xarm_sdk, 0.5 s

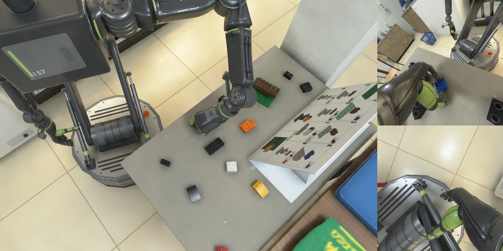R 8 -187 380, 2 78 -63, 27 -61 -74, 96, tips 15 -12 123, 21 106 124, 4 106 125, -13 107 122, -28 104 102. L 293 399 736, 1 0 -100, 8 100 0, 16, tips 17 -24 107, 17 -66 108, 6 -44 64, -10 -41 57, -21 -40 52. Base. Camera 650 245 1624, -39 10 -92, 29 96 -2
right.set_servo_cartesian([8.4, -186.6, 379.9, -130.3, -12.9, 9.5])
right.set_gripper_position(850)
right.move_thumb(14.9, -12.1, 123.1)
right.move_index(21.1, 105.7, 124.2)
right.move_middle(3.9, 106.3, 125.3)
right.move_ring(-12.5, 106.7, 121.6)
right.move_little(-28.2, 104.4, 102.2)
left.set_servo_cartesian([292.7, 398.7, 736.4, 179.8, 0.5, 175.1])
left.set_gripper_position(141)
left.move_thumb(16.8, -23.7, 107.1)
left.move_index(17.4, -65.8, 107.8)
left.move_middle(6.3, -43.6, 63.9)
left.move_ring(-9.6, -40.9, 57.0)
left.move_little(-21.4, -40.4, 51.7)
base.move(0.0, 0.0, 0.0)

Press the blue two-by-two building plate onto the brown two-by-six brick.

right.set_servo_cartesian([8.5, -186.5, 380.1, -130.1, -12.8, 9.4])
right.move_thumb(14.9, -12.0, 123.1)
right.move_index(21.1, 105.6, 124.3)
right.move_ring(-12.6, 106.7, 121.6)
left.set_servo_cartesian([292.5, 398.3, 763.7, 179.9, 0.5, 175.4])
left.set_gripper_position(10)
left.move_thumb(17.1, -28.3, 104.3)
left.move_index(19.3, -55.9, 102.9)
left.move_middle(6.3, -44.6, 62.4)
left.move_ring(-10.2, -43.6, 55.4)
left.move_little(-21.5, -41.7, 51.1)
base.move(0.0, -0.1, 0.0)
